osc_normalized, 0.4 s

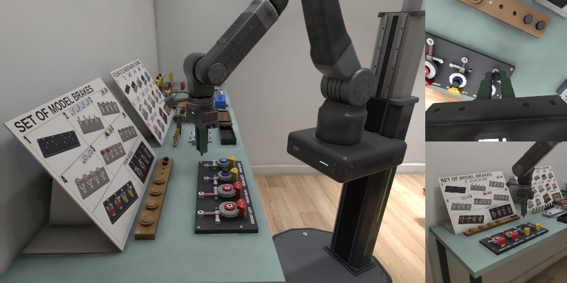R 534 -67 81, 0 0 -100, 5 -100 0, 15. Base. Camera 825 612 405, -40 -83 -38, -90 43 0

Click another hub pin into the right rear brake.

[-0.345, 0.133, -0.051, -0.001, 0.001, -0.381, 1.00, 0.000, 0.000, 0.000]
